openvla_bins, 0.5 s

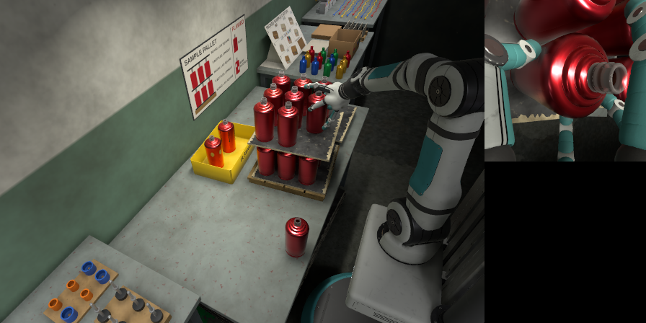R 316 -228 1178, -30 11 95, 86 -40 32, 78, tips 0 -52 146, 89 -29 145, 27 40 147, -23 34 146, -89 -29 145. Base. Camera 1040, -8 -72 -69

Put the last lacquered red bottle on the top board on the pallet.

136 98 80 125 101 102 172 128 116 128 143 123 120 136 138 127 117 141 128 115 124 121 128 128 128
